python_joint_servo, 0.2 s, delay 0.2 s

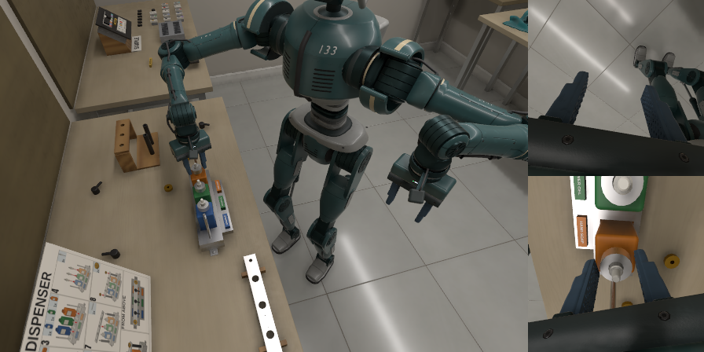R joints 71 42 -84 105 75 -88 -14, 437 -166 958, 0 0 -100, 97 -23 0, 40. L joints 122 105 -104 132 -84 108 -150, 258 409 1109, 0 -1 -100, 0 -100 1, 60. Torso joints 484. Base. Camera 771 486 1687, -47 -48 -74, -70 71 -2
right.servo_j([1.247, 0.736, -1.461, 1.832, 1.311, -1.527, -0.248])
right.gripper.move(0.040)
left.servo_j([2.135, 1.832, -1.822, 2.311, -1.464, 1.882, -2.623])
left.gripper.move(0.060)
torso.move(0.484)
base.move(0.000, 0.000, 0.000)

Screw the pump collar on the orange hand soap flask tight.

right.servo_j([1.293, 0.741, -1.525, 1.832, 1.335, -1.486, -1.132])
left.servo_j([2.132, 1.834, -1.826, 2.313, -1.469, 1.877, -2.625])
torso.move(0.486)
